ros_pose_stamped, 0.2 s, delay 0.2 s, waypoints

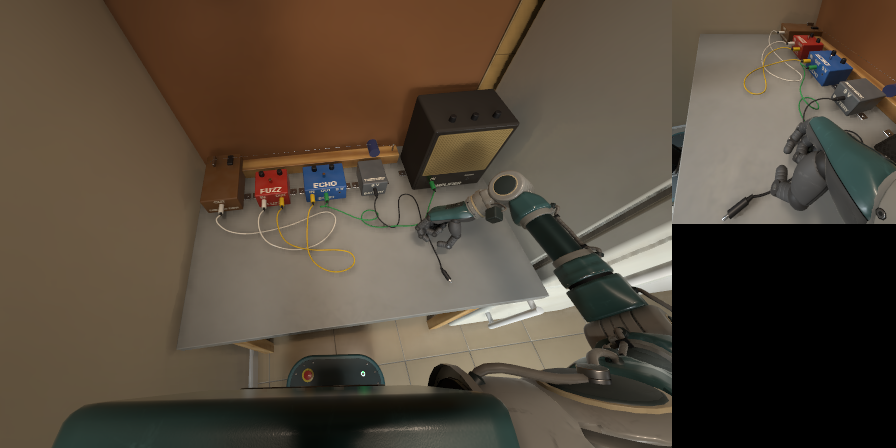R 419 -269 52, -43 14 -89, 53 84 -12, 9, tips 17 30 106, 18 64 108, 7 44 74, -9 40 66, -21 39 59. Base. Head -1 59. Camera 120 -7 669, 51 -1 -86, -2 -100 0
pose: {position: {x: 0.4191, y: -0.2695, z: 0.0525}, orientation: {x: -0.283, y: -0.931, z: -0.006, w: 0.232}}
gripper: {position: 0.0091}
thumb: {thumb_x: 0.0174, thumb_y: 0.0296, thumb_z: 0.1063}
index: {index_x: 0.0176, index_y: 0.0639, index_z: 0.1080}
middle: {middle_x: 0.0065, middle_y: 0.0437, middle_z: 0.0741}
ring: {ring_x: -0.0095, ring_y: 0.0402, ring_z: 0.0659}
little: {little_x: -0.0215, little_y: 0.0394, little_z: 0.0594}
base: {forward: 0.0000, left: 0.0000, turn_left: 0.000}
head: {pan: -0.022, tilt: 1.030}

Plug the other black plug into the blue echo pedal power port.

pose: {position: {x: 0.3855, y: -0.2988, z: 0.0509}, orientation: {x: -0.019, y: -0.973, z: 0.020, w: 0.228}}
thumb: {thumb_x: 0.0175, thumb_y: 0.0295, thumb_z: 0.1063}
index: {index_x: 0.0174, index_y: 0.0637, index_z: 0.1080}
middle: {middle_x: 0.0065, middle_y: 0.0431, middle_z: 0.0733}
ring: {ring_x: -0.0095, ring_y: 0.0403, ring_z: 0.0653}
little: {little_x: -0.0213, little_y: 0.0394, little_z: 0.0588}
base: {forward: 0.0001, left: -0.0001, turn_left: 0.001}
head: {pan: -0.033, tilt: 1.026}
